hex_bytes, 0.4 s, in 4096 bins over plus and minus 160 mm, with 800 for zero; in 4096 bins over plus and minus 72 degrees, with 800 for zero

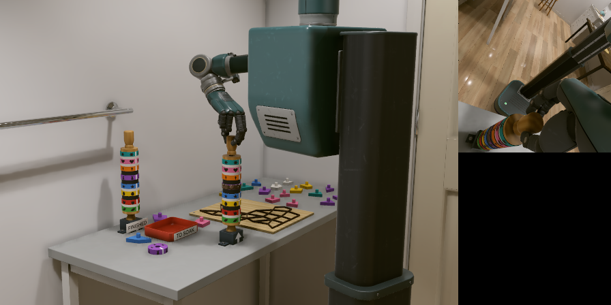R 9 259 1593, -1 100 -1, 66 0 -75, 22, tips 16 27 124, 24 65 125, 6 64 125, -10 43 56, -22 42 51. Base. Camera 557, 0 18 98, 100 0 0

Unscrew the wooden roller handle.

8007FD7FD7F38045FFEB9800800800800800800800800800800800800800800800800800800
